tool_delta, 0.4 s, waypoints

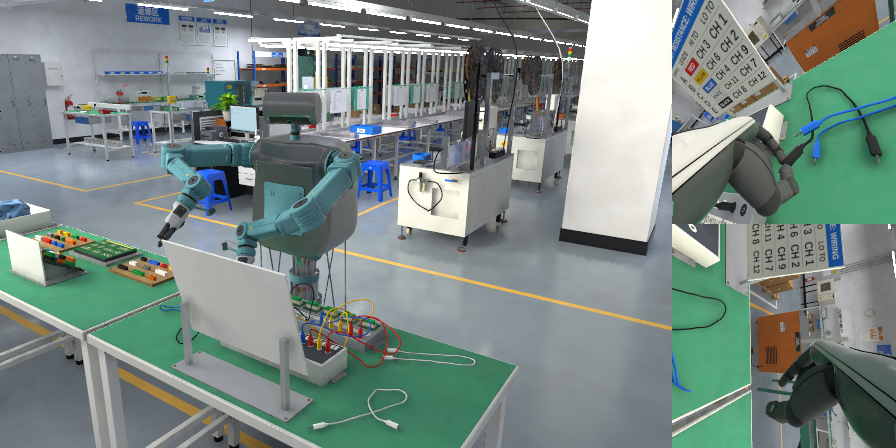R -576 569 1698, -57 82 5, -8 0 -100, 14, tips 15 26 124, 15 67 125, 6 44 74. L -324 760 1682, -1 100 0, 2 0 100, 0, tips 18 -36 105, 19 -55 108, 7 -44 64. Base. Camera 832, 0 28 96, 100 -1 0

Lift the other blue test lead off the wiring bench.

R500500500500500500501t500499500i500501500m500500500 L495482404500499500500t502485492i504515490m500499499
